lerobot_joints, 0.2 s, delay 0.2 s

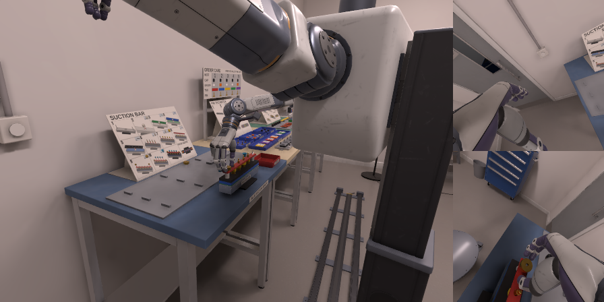R joints 72 36 -91 106 98 -54 -35, 416 -19 958, -10 -2 -99, -14 99 0, 38, tips 15 21 124, 23 74 125, 6 74 125, -10 40 66, -21 39 59. L joints 157 73 -101 122 98 -115 70, 353 352 1378, 0 0 -100, -88 -48 0, 96, tips 15 12 123, 21 -106 124, 4 -106 125, -13 -107 122, -28 -104 102. Torso joints 782. Base. Camera -115 624 1257, 62 -74 -28, -77 -64 1
{"right_j1.pos": 72.3, "right_j2.pos": 36.1, "right_j3.pos": -91.0, "right_j4.pos": 105.6, "right_j5.pos": 98.5, "right_j6.pos": -53.9, "right_j7.pos": -35.1, "right_grip.pos": 39, "right_thumb_x.pos": 14.9, "right_thumb_y.pos": 20.8, "right_thumb_z.pos": 124.1, "right_index_x.pos": 23.3, "right_index_y.pos": 73.8, "right_index_z.pos": 125.5, "right_middle_x.pos": 6.5, "right_middle_y.pos": 73.7, "right_middle_z.pos": 125.2, "right_ring_x.pos": -9.8, "right_ring_y.pos": 40.0, "right_ring_z.pos": 66.0, "right_little_x.pos": -21.5, "right_little_y.pos": 39.0, "right_little_z.pos": 59.3, "left_j1.pos": 157.4, "left_j2.pos": 72.8, "left_j3.pos": -101.2, "left_j4.pos": 122.0, "left_j5.pos": 98.2, "left_j6.pos": -115.2, "left_j7.pos": 70.2, "left_grip.pos": 100, "left_thumb_x.pos": 15.0, "left_thumb_y.pos": 12.0, "left_thumb_z.pos": 123.1, "left_index_x.pos": 21.1, "left_index_y.pos": -105.7, "left_index_z.pos": 124.2, "left_middle_x.pos": 4.0, "left_middle_y.pos": -106.2, "left_middle_z.pos": 125.3, "left_ring_x.pos": -12.5, "left_ring_y.pos": -106.9, "left_ring_z.pos": 121.5, "left_little_x.pos": -28.1, "left_little_y.pos": -104.4, "left_little_z.pos": 102.2, "t1.pos": 782.3, "forward.pos": 0.0, "left.pos": 0.0, "turn_left.pos": 0.0}

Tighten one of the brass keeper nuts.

{"right_j1.pos": 73.2, "right_j2.pos": 26.8, "right_j3.pos": -89.6, "right_j4.pos": 93.1, "right_j5.pos": 111.4, "right_j6.pos": -73.4, "right_j7.pos": -69.3, "right_grip.pos": 31, "right_thumb_x.pos": 14.8, "right_thumb_y.pos": 24.5, "right_thumb_z.pos": 124.1, "right_index_x.pos": 23.3, "right_index_y.pos": 67.5, "right_index_z.pos": 125.7, "right_middle_x.pos": 6.5, "right_middle_y.pos": 68.6, "right_middle_z.pos": 125.2, "right_ring_x.pos": -9.8, "right_ring_y.pos": 40.0, "right_ring_z.pos": 66.1, "right_little_x.pos": -21.3, "right_little_y.pos": 39.0, "right_little_z.pos": 59.4, "left_j1.pos": 157.6, "left_j2.pos": 72.5, "left_j3.pos": -101.1, "left_j4.pos": 122.0, "left_j5.pos": 98.4, "left_j6.pos": -115.3, "left_j7.pos": 70.4, "left_grip.pos": 100, "left_thumb_x.pos": 15.0, "left_thumb_y.pos": 12.0, "left_thumb_z.pos": 123.1, "left_index_x.pos": 21.1, "left_index_y.pos": -105.6, "left_index_z.pos": 124.2, "left_middle_x.pos": 4.0, "left_middle_y.pos": -106.2, "left_middle_z.pos": 125.3, "left_ring_x.pos": -12.6, "left_ring_y.pos": -106.9, "left_ring_z.pos": 121.5, "left_little_x.pos": -28.2, "left_little_y.pos": -104.4, "left_little_z.pos": 102.2, "t1.pos": 781.7, "forward.pos": 0.0, "left.pos": 0.0, "turn_left.pos": 0.0}
